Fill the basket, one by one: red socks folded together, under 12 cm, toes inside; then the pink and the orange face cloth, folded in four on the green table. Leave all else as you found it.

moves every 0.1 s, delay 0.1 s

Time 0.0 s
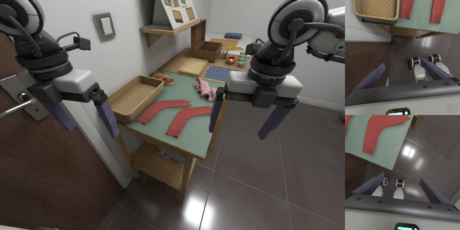C543 R547573310500600500598500482128e610515269 L445569307500600500598500482128e386489263 E511543

hold
R500497500 L500497500
R500490500e500491500 L500490500e500491500
R500483500e500482500 L500483500e500482500
R500481500e500479500 L500481500e500479501
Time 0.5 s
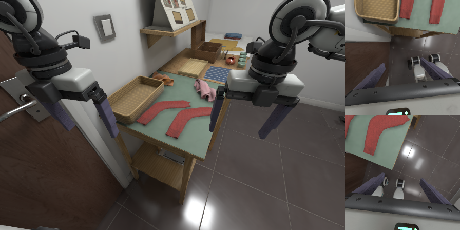C543 R547572310500600500598500482128e610516269 L445568307500600500598500482128e386490263 E511543

R500484500e500483500 L500484500e500482501
R500491500e500491500 L500491500e500490500
hold
hold
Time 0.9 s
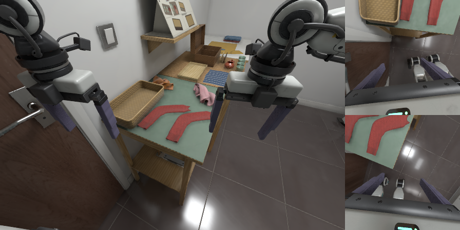C543 R547573310500600500598500482128e610515269 L445569307500600500598500482128e386489263 E511543

hold
hold
R500500500
B500500497
B500500491
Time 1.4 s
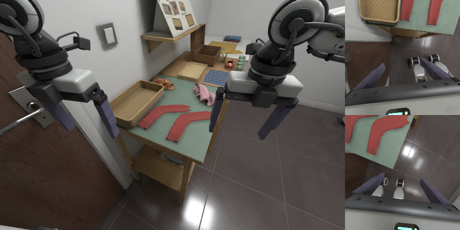C543 R547573310500600500598500482128e610515269 L445569307500600500598500482128e386489263 E511543

B500500484
B500500476
L501500501 B500500468
B500500460
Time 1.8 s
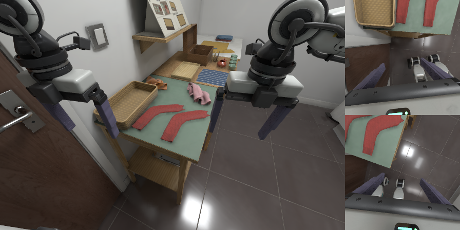C543 R547573310500600500598500482128e610515269 L445569307500600500598500482128e386489263 E511543

R501500500 B500500453
B500500447
B500500442
B500500437
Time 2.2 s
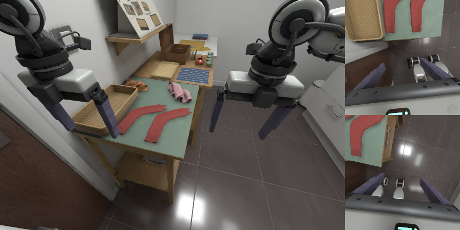C543 R548573310500600500598500482128e610515269 L445569308500600500598500482128e386489263 E511543

R500500499 L501500500 B500500432
B500500428
B500500425
B500500422
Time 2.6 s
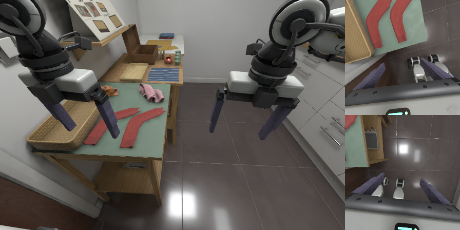C543 R548573310500600500598500482128e608515272 L446569308500600500598500482128e385489260 E511543

B500500420
R501500500 B500500419
B500500419
B500500420
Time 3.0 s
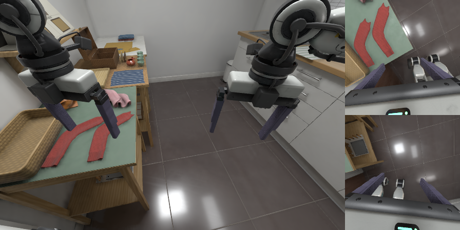C543 R548573310500600500598500482128e608515272 L446569308500600500598500482128e385489260 E511543

B500500422
B500500423
B500500426
B500500430
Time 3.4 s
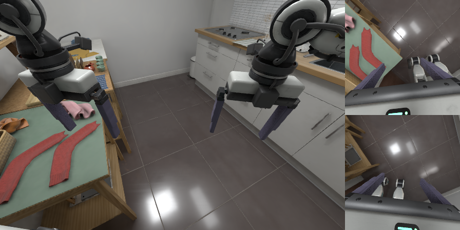C543 R548573310500600500598500482128e609515272 L446569308500600500598500482128e385489260 E511543

B500500434
B500500439
R499500500 B500500444
B500500450
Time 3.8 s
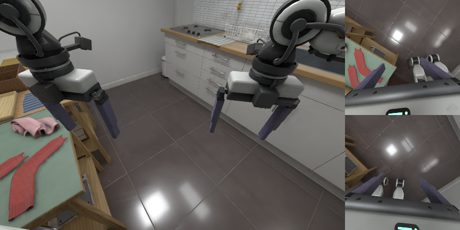C543 R548573310500600500598500482128e609515271 L446569308500600500598500482128e385489261 E511543

L499500500 B500500457
B500500465
B500500472
B500500479
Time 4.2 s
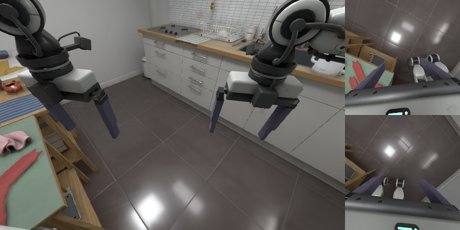C543 R548573310500600500598500482128e609515270 L445569308500600500598500482128e385489262 E511543

B500500486
R499500501 L499500499
B504500499
B512500501
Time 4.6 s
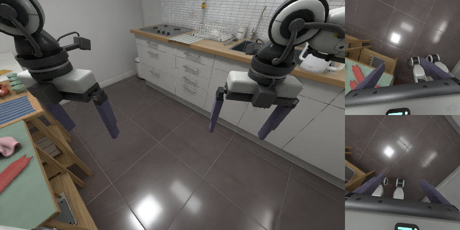C543 R547573310500600500598500482128e610515269 L445569307500600500598500482128e386489263 E511543

B522500500
B531500500
B540500500
B547500500
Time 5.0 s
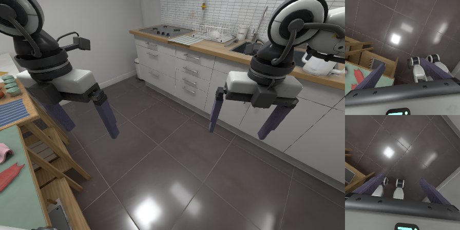C543 R547573310500600500598500482128e609515267 L445569307500600500598500482128e385489261 E511543

B553500499
B558500499
B563500500
B566500500
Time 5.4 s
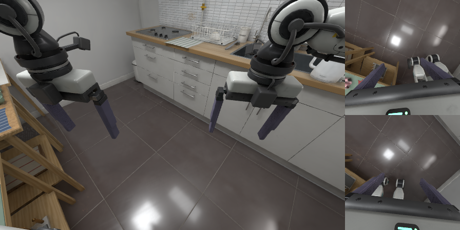C543 R547573310500600500598500482128e609515266 L445569307500600500598500482128e385489260 E511543

B567500499
B567500499
B566500500
B564500500
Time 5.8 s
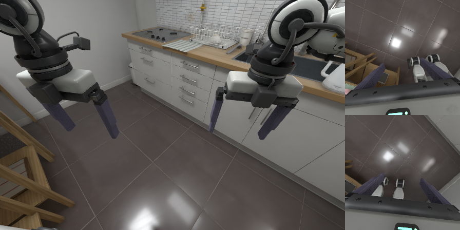C543 R547573310500600500598500482128e610515269 L445569307500600500598500482128e386489263 E511543

B560500500
B555500500
B550500500
B543500500
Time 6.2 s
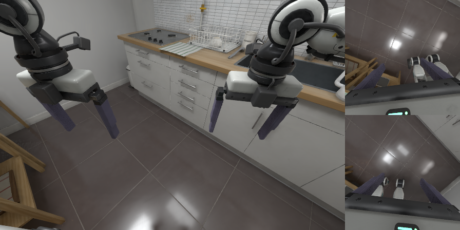C543 R547573310500600500598500482128e610515269 L445569307500600500598500482128e386489263 E511543

B535500500
B526500499
B517500499
B508500500
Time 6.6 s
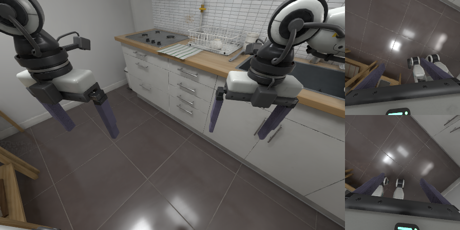C543 R547573310500600500598500482128e610515268 L445569307500600500598500482128e385489262 E511543

B502500502
B501500505
L500500500 B504500509
B506500513
